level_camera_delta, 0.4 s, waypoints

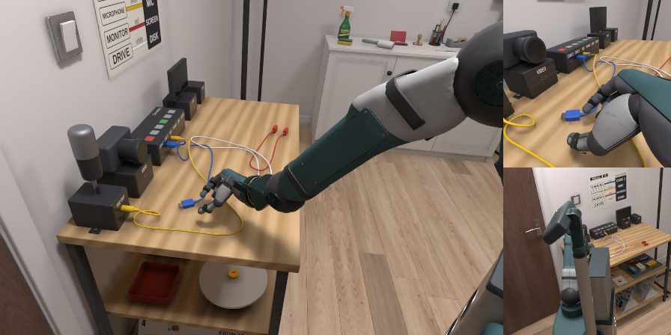R -87 475 571, -72 69 1, -5 -7 100, 22, tips 15 21 124, 15 73 125, 6 43 74. Base. Camera 525, 3 55 83, 100 -5 0

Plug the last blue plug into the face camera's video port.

R487495521498474453501t500500500i500500500m500500499 B500500500
